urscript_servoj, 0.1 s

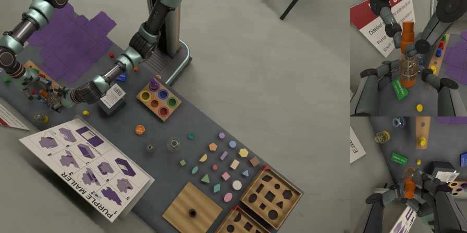R joints 65 -16 39 13 -91 -163, 698 18 269, 12 38 -92, -99 4 -12, 12, tips 0 -15 145, 12 15 145, -12 14 145. L joints 31 -6 76 38 -69 18, 696 44 218, 53 -65 -55, -85 -43 -30, 31, tips 0 24 145, 12 -24 146, -12 -24 146. Torso joints 843. Base. Camera 565 620 1303, -13 -10 -99, -62 78 0
servoj([1.1261, -0.2868, 0.6798, 0.2263, -1.5912, -2.8456]) # right
rq_move(230) # right
set_thumb([0.000, -0.015, 0.145]) # right
set_index([0.012, 0.015, 0.145]) # right
set_middle([-0.012, 0.014, 0.145]) # right
servoj([0.5356, -0.0968, 1.3346, 0.6687, -1.2055, 0.3086]) # left
rq_move(192) # left
set_thumb([0.000, 0.024, 0.145]) # left
set_index([0.012, -0.024, 0.146]) # left
set_middle([-0.012, -0.024, 0.146]) # left
set_torso([0.843])
set_base([0.000, 0.000, 0.0000])

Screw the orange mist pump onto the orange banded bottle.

servoj([1.1208, -0.2885, 0.6759, 0.2224, -1.5834, -2.8465]) # right
rq_move(255) # right
set_thumb([0.000, 0.013, 0.130]) # right
set_index([0.012, -0.005, 0.136]) # right
set_middle([-0.012, -0.009, 0.134]) # right
servoj([0.5368, -0.0972, 1.3425, 0.6739, -1.2105, 0.3098]) # left
rq_move(222) # left
set_thumb([0.000, -0.006, 0.131]) # left
set_index([0.012, 0.001, 0.137]) # left
set_middle([-0.012, 0.001, 0.136]) # left
set_base([0.000, 0.000, -0.0001])
